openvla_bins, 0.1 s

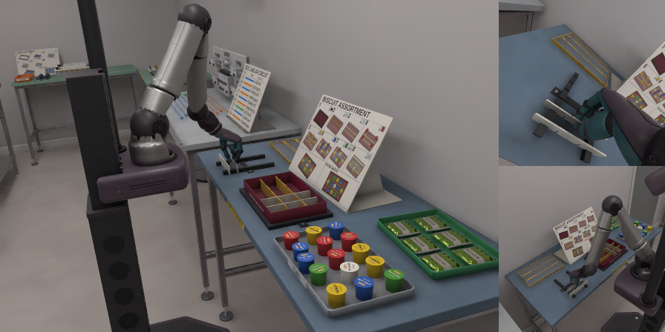R -65 -28 1786, 8 94 34, 95 -17 25, 0, tips 15 37 125, 24 52 126, 7 52 126, -10 40 66, -21 39 59. Base. Camera 1460, -7 -94 -34

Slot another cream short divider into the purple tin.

127 118 124 128 129 128 0 128 133 126 127 125 127 128 126 127 128 128 126 128 128 127 128 128 128
